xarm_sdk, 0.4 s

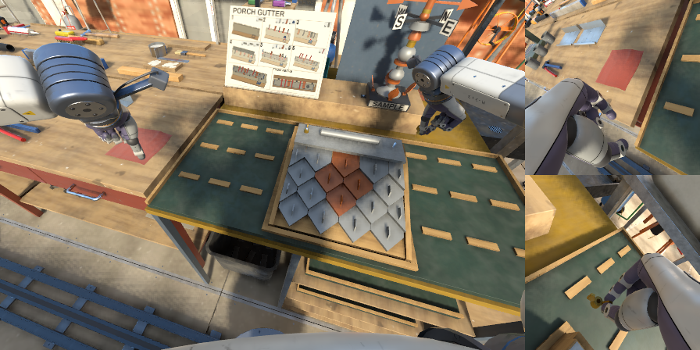R 605 -544 157, 1 0 -100, 2 -100 0, 0, tips 15 40 124, 16 54 125, 6 44 65, -10 41 57, -22 41 52. L 511 249 230, 0 0 -100, -87 -50 0, 18, tips 15 -24 124, 15 -70 125, 6 -43 74, -10 -40 66, -22 -39 60. Base. Camera 127 -6 556, 65 -5 -76, -8 -100 0
right.set_servo_cartesian([605.0, -543.7, 156.7, 179.9, -0.6, 0.9])
right.set_gripper_position(0)
right.move_thumb(15.2, 40.4, 123.7)
right.move_index(16.4, 53.8, 125.0)
right.move_middle(6.4, 44.3, 64.7)
right.move_ring(-9.6, 40.7, 57.2)
right.move_little(-21.6, 41.1, 51.8)
left.set_servo_cartesian([511.1, 248.9, 229.5, 179.8, -0.1, -60.1])
left.set_gripper_position(155)
left.move_thumb(14.8, -24.0, 124.4)
left.move_index(15.0, -70.1, 125.1)
left.move_middle(5.9, -43.0, 74.4)
left.move_ring(-9.9, -40.3, 65.8)
left.move_little(-21.6, -38.7, 59.7)
base.move(0.0, 0.0, 0.0)

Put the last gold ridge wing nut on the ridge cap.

right.set_servo_cartesian([576.4, -468.3, 173.5, 180.1, -0.1, -23.8])
right.set_gripper_position(5)
right.move_thumb(16.2, 52.0, 119.5)
right.move_index(18.2, 42.2, 120.5)
right.move_middle(6.4, 45.3, 62.4)
right.move_ring(-10.2, 42.3, 55.8)
right.move_little(-21.4, 41.3, 51.2)
left.set_servo_cartesian([511.2, 249.0, 229.5, 179.8, -0.1, -60.1])
left.set_gripper_position(151)
left.move_thumb(14.7, -24.0, 124.4)
left.move_index(14.8, -69.8, 125.1)
left.move_middle(5.7, -43.2, 74.7)
left.move_ring(-10.0, -40.2, 65.5)
left.move_little(-21.4, -38.7, 59.7)
